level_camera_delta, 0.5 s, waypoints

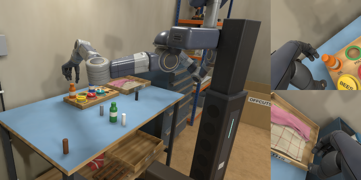R 140 334 1480, -8 99 11, -76 -13 64, 24, tips 15 27 124, 21 66 125, 4 66 125, -12 67 122, -27 69 109. L -345 344 1087, -1 100 0, 79 0 -61, 56, tips 15 -11 124, 24 -82 125, 7 -82 125, -10 -40 66, -21 -39 60. Base. Camera 501, 2 33 94, 100 -7 0

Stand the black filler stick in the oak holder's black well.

R500500500500500500501t500500500m500500500l500500500 L539503430500508500501t500500500i500500500m500500500r500500500l500500500 B500500500
